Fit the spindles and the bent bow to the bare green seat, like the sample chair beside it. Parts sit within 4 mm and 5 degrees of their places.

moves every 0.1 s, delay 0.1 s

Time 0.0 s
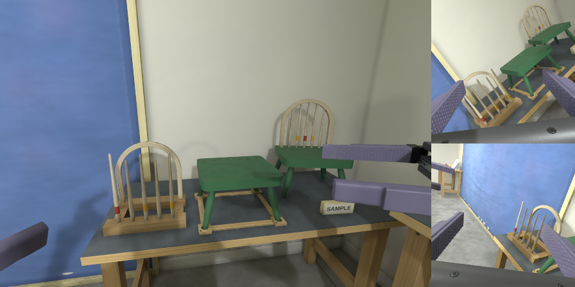C514 R542525318408507538538495592128e614593276 L445525297535507593587535465128e395590220 E467515

hold
R500498500 L500498500
R500493500e500493500 L500493500e500493500
R500486500e499486499 L500486500e501486499
R500480500e500480499 L500480500e500480499
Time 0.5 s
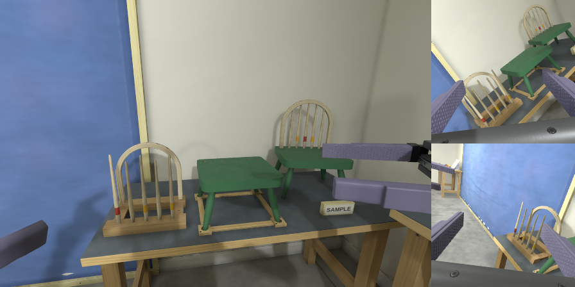C514 R542525318408507538538495592128e614593276 L445525297535507593587535465128e395590220 E467515

R500476500e502476502 L500476500e499476502
R500474500e502475504 L500475500e498474504
R500477500e501478502 L500477500e499477502
R500480500e500481499 L500480500e500480500
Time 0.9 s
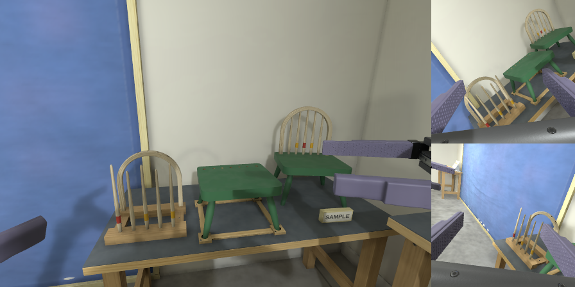C514 R542523318408507538538495592128e614592277 L445523297535507593587535465128e394589221 E467515

R500481500e499481499 L500481500e500481499
R500480500e500480500 L500480500e500480500
R500480500e500480500 L500480500e500480500
R500480500e500481500 L500480500e500481500
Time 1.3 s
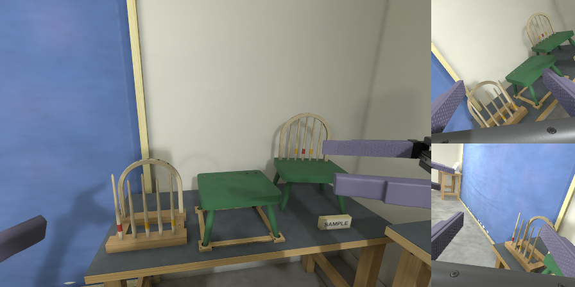C514 R542523318408507538538495592128e614591277 L445523297535507593587535465128e394588221 E467515

R500481500e499482499 L500481500e501482499
R500481500e499481499 L500480500e501481499
R500482500e498482498 L500482500e501482498
R500487500e497487496 L500487500e502487496
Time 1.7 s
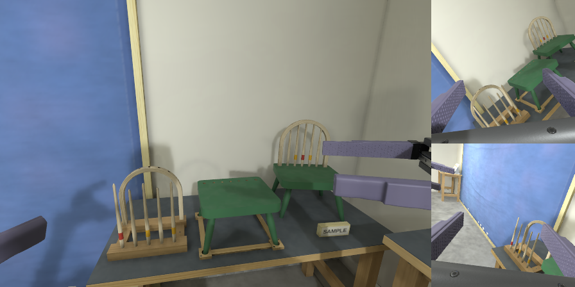C514 R542524318408507538538495592128e614593277 L445524297535507593587535465128e394589221 E467515

R500494500
L500499500
hold
hold
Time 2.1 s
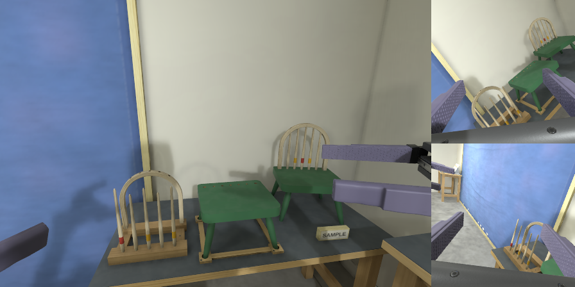C514 R542525318408507538538495592128e613593276 L445525297535507593587535465128e395590219 E467515

hold
hold
L500501501499500501500
R500500500 L500504503497500502500e493493496
L498509505495499502500e488487491
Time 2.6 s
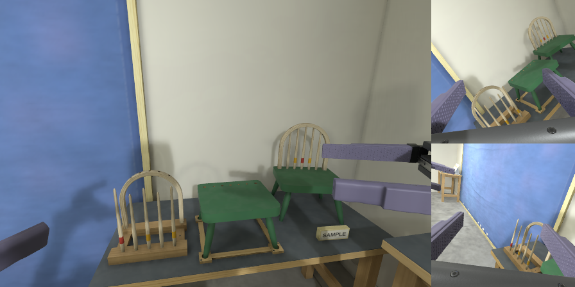C514 R542525318408507538538495592128e614593276 L445525298535508593586536465128e395589220 E467515

L496513507493499503500e484483488
L492517509491498505500e481477486
L485521510489496505500e478472481
L477525510487494504500e477468476
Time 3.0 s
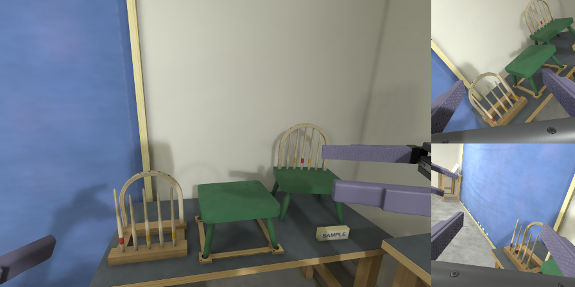C514 R542525318408507538538495592128e613593276 L442533301531521592585537463128e388582215 E467515

L467527508486491503500e479465472
L456527505486488502500e481463465
L444527500486485500500e485463461
L435525494486482498500e489465459
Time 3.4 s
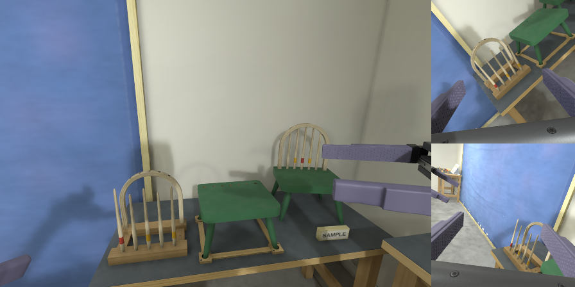C514 R542525318408507538538495592128e613593276 L425545305516542589589532469128e379567202 E467515

L428522487488479496500e494466456
L423519479490478494500e499471454
L422516472492477492500e503475454
L425513466494477492500e506481456
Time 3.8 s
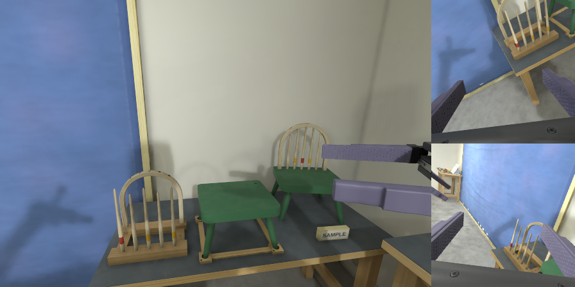C514 R542525318408507538538495592128e613593276 L393554298493557582598521494128e376552182 E467515

Re500500501 L431511462497478492500e510487459
L439510461498479491500e512492463
L448508462499481491500e512495469
L459508467500484493500e511497475
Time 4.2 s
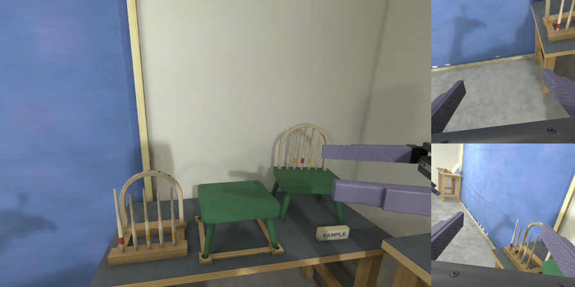C514 R542525318408507538538495592128e613593276 L363559281475563574596508526128e380546164 E467515

L469507473501488495500
L479504481501492496500
L489502490500495498500
L497501497
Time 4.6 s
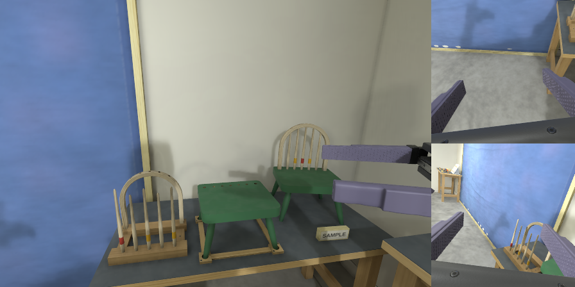C514 R542525318408507538538495592128e613593276 L351562271469564570591500541128e384545154 E467515

hold
hold
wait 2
R499499500
R497497501500499501500
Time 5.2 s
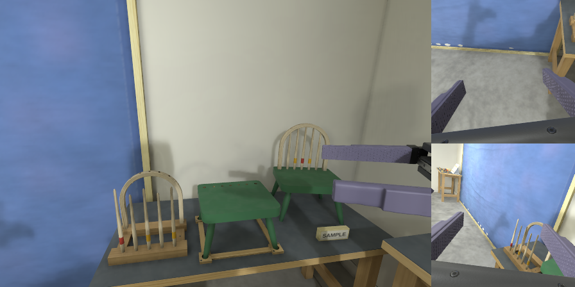C514 R542525318408507538538495592128e613593276 L351562270468564570591500542128e384545154 E467515

R496496501500498502500
R495494501500497503500
R493493502500496503500e498500509
R492492503500496504500e496500511
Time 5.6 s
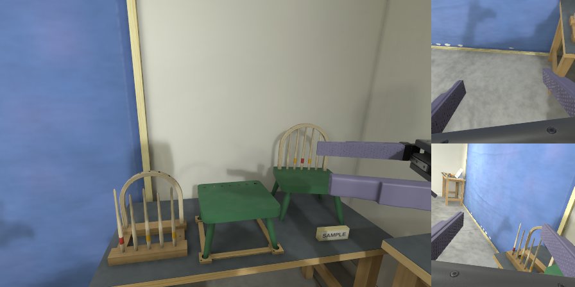C514 R540524319407505535535496593128e613593277 L351562270468564570591500542128e384545154 E467515

R490490503500496504500e496499511
R489489502500495504500e497497511
R488487503500495505500e497497512
R486486504500494506500e496497513
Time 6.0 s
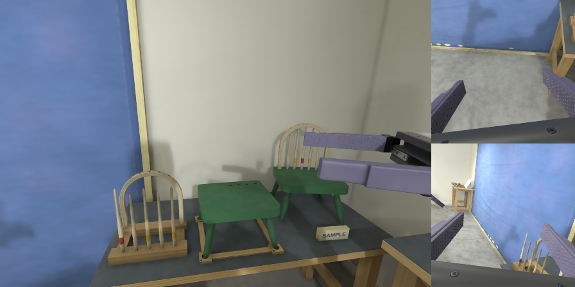C514 R536519320404499529529498596128e612592282 L351562270468564570591500542128e384545154 E467515

R485486504500494506500e495496514
R484485503499494506500e495495515
R483484504499494506500e495494516
R481484505499494506500e495492516
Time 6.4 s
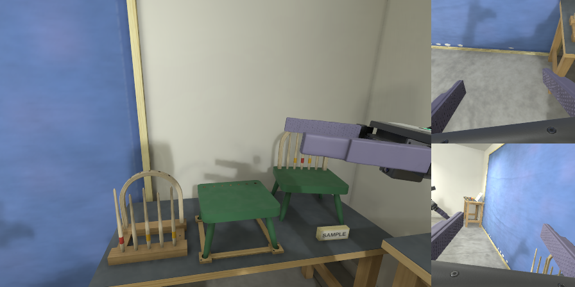C514 R528512322402490518518501598128e610589289 L351561270468564570591500542128e384545154 E467515

R480484506499494505500e494492517
R479484506498494505500e494490517
R478485507497494506500e495490515
R477485508497495505500e496489515
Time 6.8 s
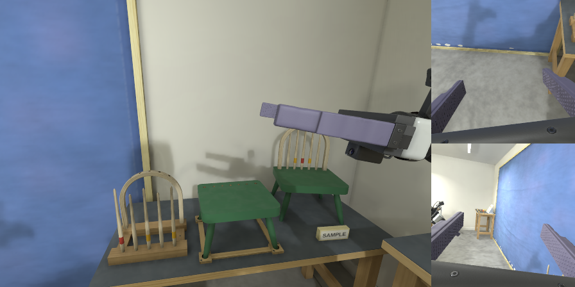C514 R519505324402483509508505600128e608585296 L351561270468564570591500542128e384545154 E467515

R477486510497496505500e495488515
R476487511497497504500e495487515
R476489512497498504500e495486514
R476491514496499503500e497485512
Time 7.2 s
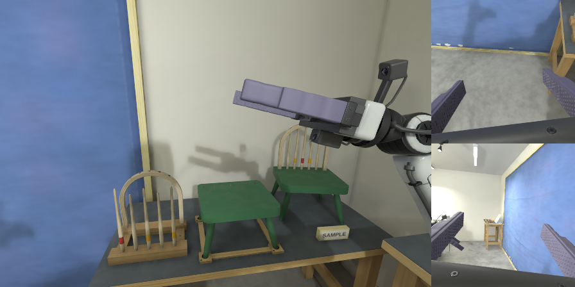C514 R509499328403477504502509600128e606579303 L351561270468564570591500542128e384545154 E467515

R475493516496500503500
R476495518496501503500
R477498521496502502500
R479500522496503501500e501481507
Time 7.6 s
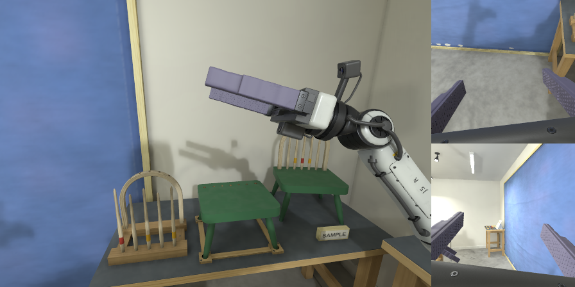C514 R498496335404473505501515599128e605572308 L351562270468564570591500542128e384545154 E467515

R481502521495503502500e502480505
R483503516495502502500e505481502
R485503510494500503500e507478500
R488502502492498504500e511478496
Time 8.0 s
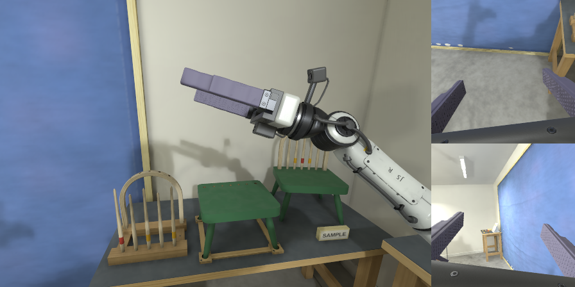C514 R489497344405471510503523597128e605564311 L351562270468564570591500542128e384545154 E467515

R493501496490498504500e509481495
R496500495489498504500e509485494
R498500498489499505500e508486494
R499499503490501506500e507489495
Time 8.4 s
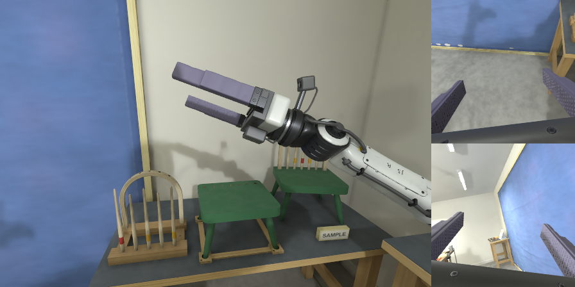C514 R486497344407466512498538593128e609556309 L351561270468564570591500542128e384546154 E467515

R501499510489504505500
R501500519489508504500
R501503528489512503500e497495503
R500509535490516500500e495495506
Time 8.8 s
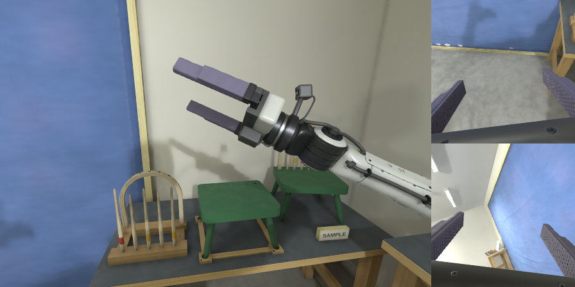C514 R486497350411462526503552585128e611552308 L351562270468564570591500542128e384545154 E467515

R499518538490518495500e492495508
R498523533491517491500e492495509
R497529527493516488500e492494509
R496533522494514485500e491493509
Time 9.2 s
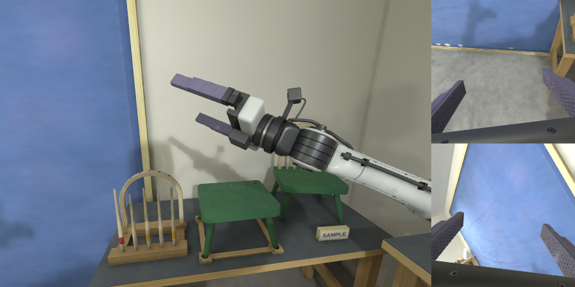C514 R486503364418473550525561575128e608550311 L351561270468564570591500542128e384545154 E467515

R497536517493512482500e491492508 Le501498499
R499539511494509480500e492491507 Le500501500
R500541506495507479500e492491506 Le500503501
R502540502495506478500e493489505
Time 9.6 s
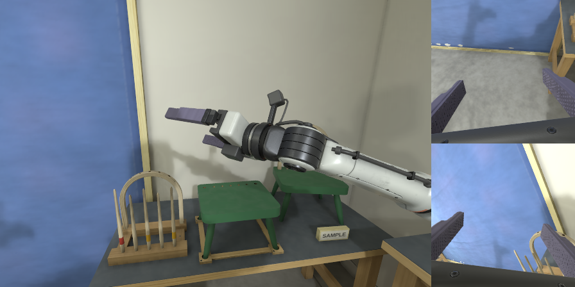C514 R484522372426503567557555561128e605547314 L351562270468564570591500542128e384545154 E467515

R505538499495505477500e492490506
R508537496495503478500e493490504
R509535494495502479500e495489503
R511531493496501479500e495489503
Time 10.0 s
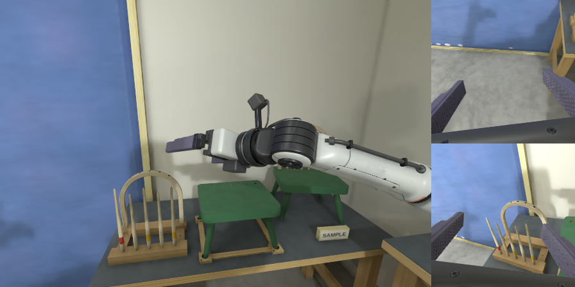C514 R487539371436531570576537554128e602542316 L351561270468564570591500542128e384545154 E467515

R512528492497500480500e496490502
R512524491497499482500e498491501
R512521491497499484500e498492501
R512518492497499486500e497493501
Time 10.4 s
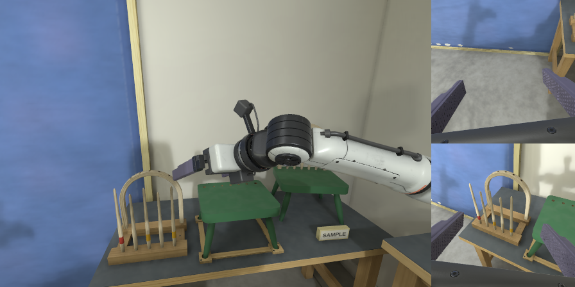C514 R492550367448552568583515553128e600537317 L351561270468564570591500542128e384546154 E467515

R511514493497499488500e497494501
R510511494498500490500e499493500
R508508496499500493500
R505506497499499495500
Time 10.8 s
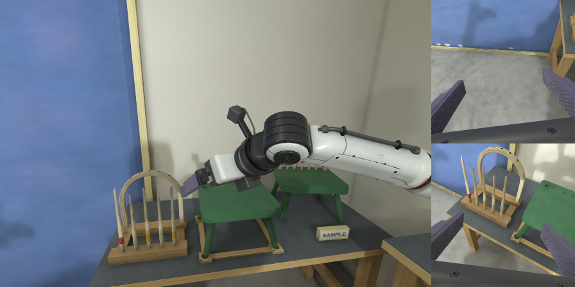C514 R497556364457562566585503553128e599535317 L351561270468564570591500542128e384546154 E467515

R503504498499499497500
hold
hold
hold
B502500497
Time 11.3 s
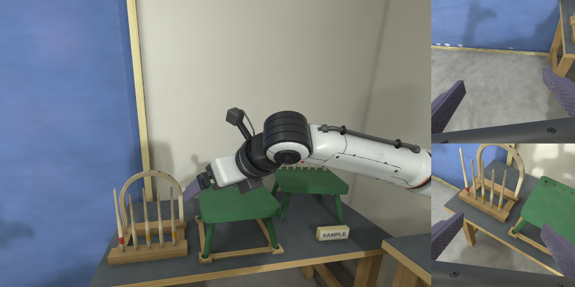C514 R498558363458564564584500554128e599534317 L351561270468564570591500542128e384546154 E467515

B509500488
B520500474
R500501502 L500501503 B532499460
B541498448
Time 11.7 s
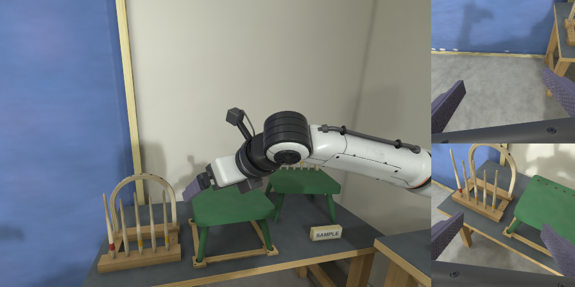C514 R498557363458564565584500554128e598534318 L351561270468564570591500542128e386546151 E467514

R501501502 L500501503 B548497438
R501501501500501500500 B552497432
B555497430
B554496430
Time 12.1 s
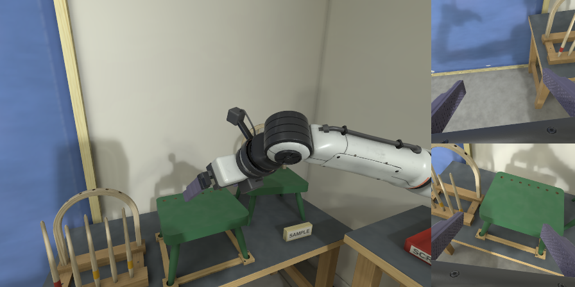C514 R499558363459564565585500553128e598534317 L351561271468564570591500542128e387546149 E467515

L500499500500501500500 B551496433
B546497439
B540498449
B531499461
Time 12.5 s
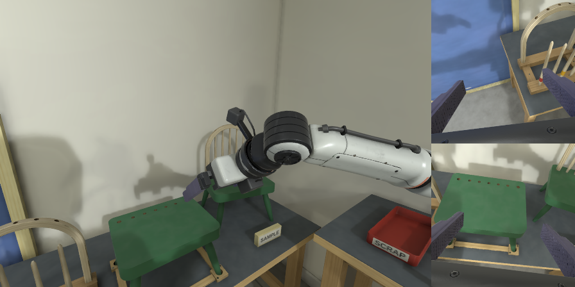C514 R499558363459564565585500553128e598534317 L351561271469565570591500541128e386546150 E467515

R500499499 L500500498 B520499474
B509500488
R499498498500499500500 L501499496500499500500 B508500498
L500499497 B519500501
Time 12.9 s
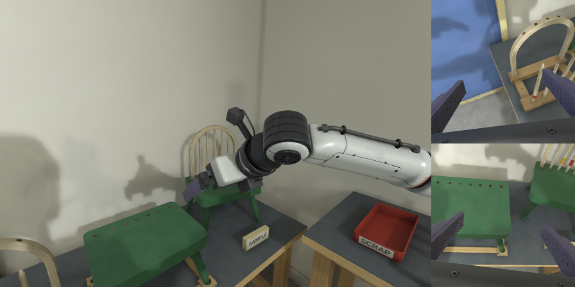C514 R499558363459564565584500554128e599534317 L351562271469565570591500541128e384545154 E467515

B535500501
B547500500
R499502502 B552500500
B548500500
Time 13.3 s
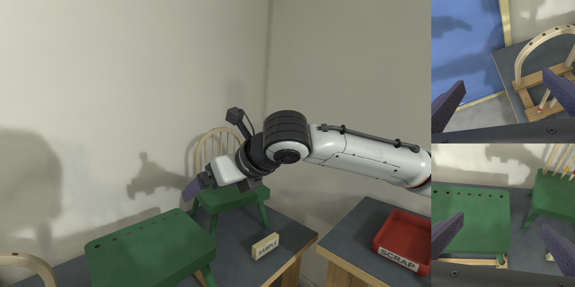C514 R498558363458564564584500554128e599534317 L351561270468565569591500542128e384546154 E467515

B538500500
B524500500
B511500503
B510500514
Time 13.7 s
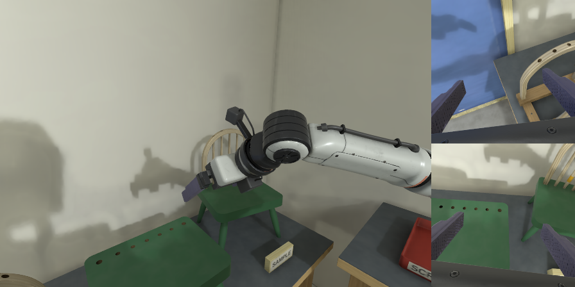C514 R498558363458565564584500554128e599534316 L351562270468565569591500542128e384545154 E467515

B520501529
L498502501 B528501537
L497503502 B526501533
R500500500 B515500518
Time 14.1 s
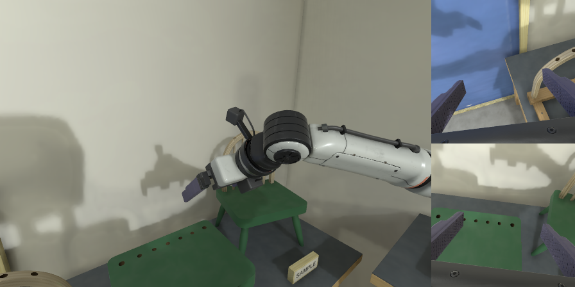C514 R498558363458564564584500554128e599534317 L351561270468565569591500542128e384546154 E467514

L502497499
hold
hold
hold
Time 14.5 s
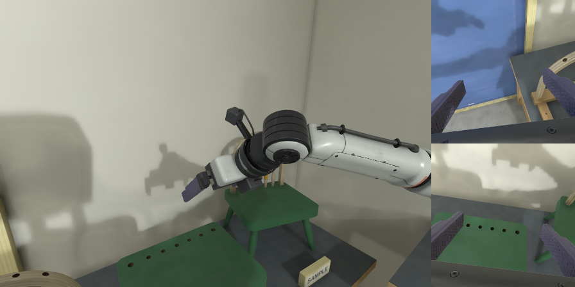C514 R498558363458564564584500554128e598534317 L351561270468565569591500542128e383546155 E467515

R500500500 L500501500
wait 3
E506505
E527522
E558549
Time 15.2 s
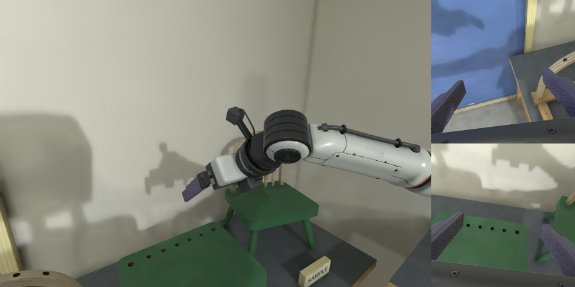C514 R499557363459564565584500554128e599534317 L351561271468565570591500541128e383545155 E467515

E587574
E603586
E598582
E572560
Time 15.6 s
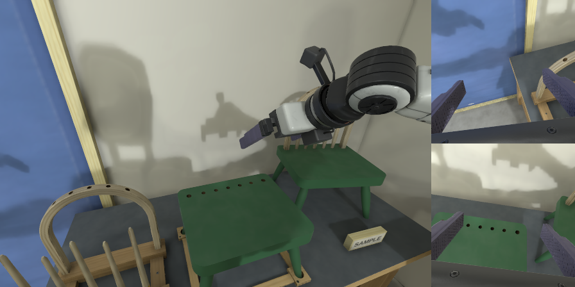C527 R533552360476564573595500531128e619529290 L367556308487565575599500517128e369540188 E482527

hold
hold
hold
hold
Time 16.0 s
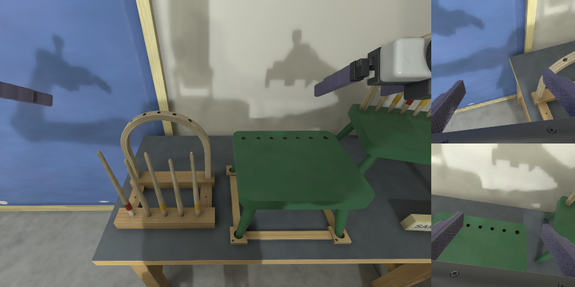C541 R572547346499564577600500501128e632524254 L398551347510565576599500486128e363535232 E500542

hold
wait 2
R493503498500500500460
R483507495500500500460
R472511491500499500460
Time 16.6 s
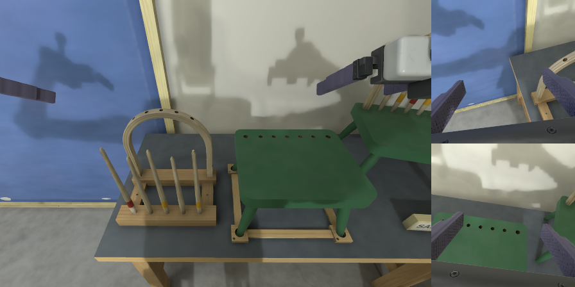C542 R571547346500564577600500500128e632523254 L399551348511565576599500486128e363535233 E500542

R463514488
R458517486499499500460
R456518486499499500460
R455518485499499500460e474489534
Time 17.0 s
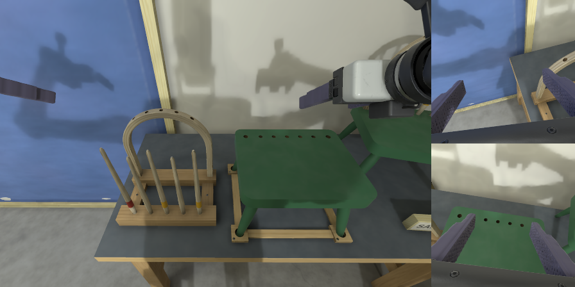C542 R556553341499564576600500501088e627521263 L399551348511565576599500486128e363535233 E500542

R455518485499499500462e469489535
R455517485500499500500e465490535
R455518485500498500500
R455518485
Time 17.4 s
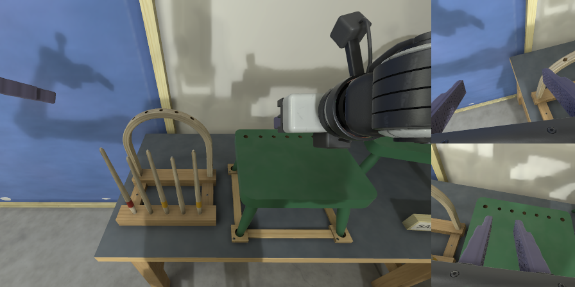C542 R536561334498565576600500502036e613516279 L399551348511565576599500486128e363535233 E500542

R455518486499499501500
R455519486499499501500
R456521486
R459525486499498500500
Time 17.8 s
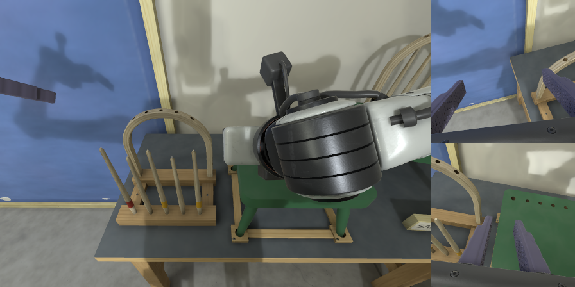C542 R516570328497565576600500504036e591516293 L399551348511565576599500486128e363535233 E500542

R461529487
R466535489
R471539491500499500500
R477543493
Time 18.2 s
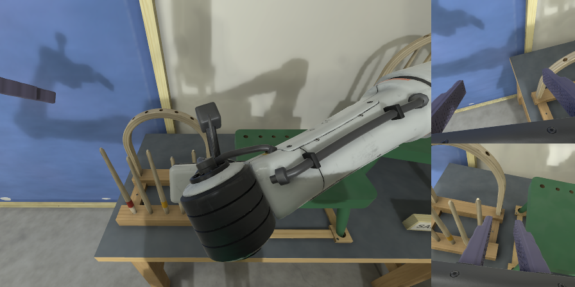C542 R499583322496566575600500505036e570522300 L399551348511565576599500486128e363535233 E500542

R483546495499498501500
R489548497
R493549499
R495549499500499500500
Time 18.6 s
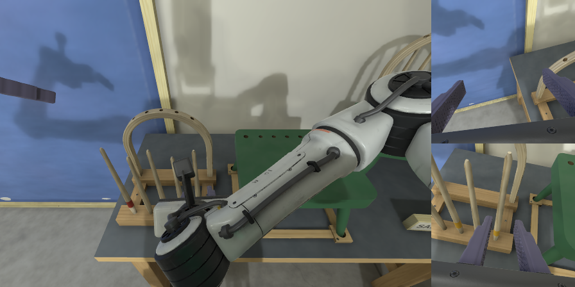C542 R491603320495567575600500507036e559534302 L399551348511565576599500486128e363535233 E500542

R497546499
R498537500499499500500
R498527500
R499514500
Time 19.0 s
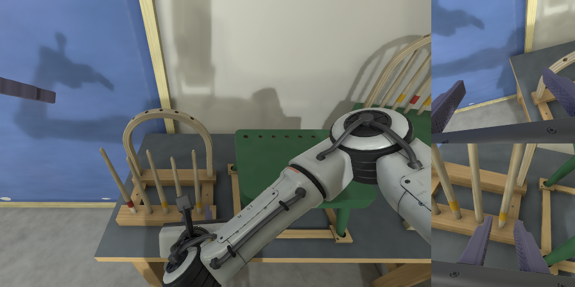C542 R490623320494567574600500508036e554546301 L399551348511565576599500486128e363535233 E500542

hold
hold
hold
hold
R500505510
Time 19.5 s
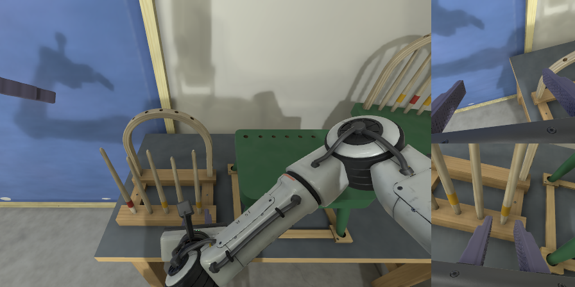C542 R489626320494567574600500508036e554548301 L399551348511565576599500486128e363535233 E500542

R500510520
R499513525
R498513526
R499511523
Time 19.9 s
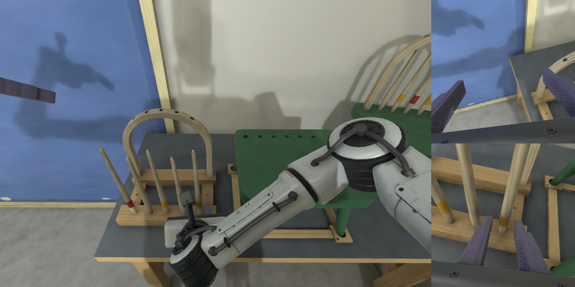C542 R489630327494567574600500508036e555549301 L399551348511565576599500486128e363535233 E500542

R500508517
R500504509
R500501503
hold
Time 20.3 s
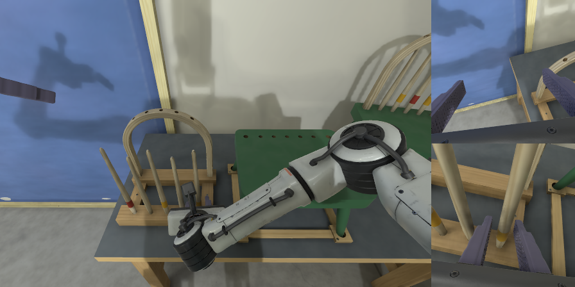C542 R489634335494567574600500508036e556550301 L399551348511565576599500486128e363535233 E500542

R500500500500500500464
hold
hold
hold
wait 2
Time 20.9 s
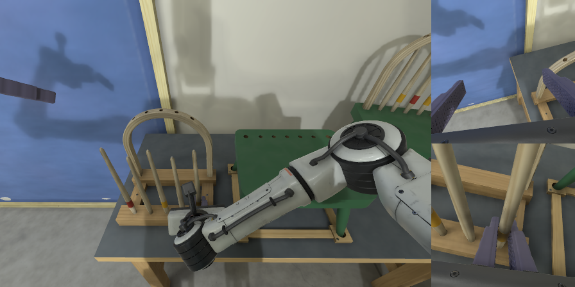C542 R489634335494567574600500508015e556550301 L399551348511565576599500486128e363535233 E500542

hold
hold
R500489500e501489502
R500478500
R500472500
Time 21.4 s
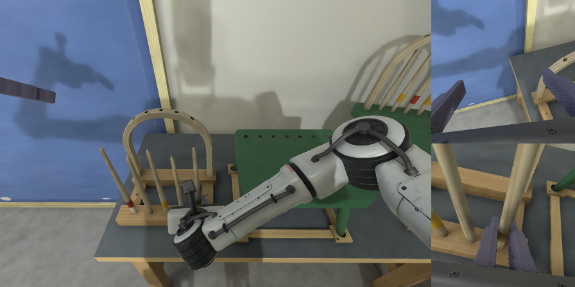C542 R489632335494567574600500508015e556548301 L399551348511565576599500486128e363535233 E500542

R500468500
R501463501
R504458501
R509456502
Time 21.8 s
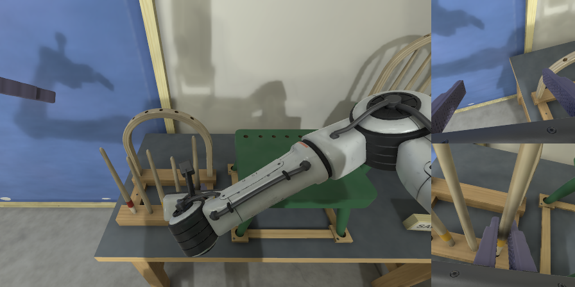C542 R489617335494567574600500508015e559539302 L399551348511565576599500486128e363535233 E500542

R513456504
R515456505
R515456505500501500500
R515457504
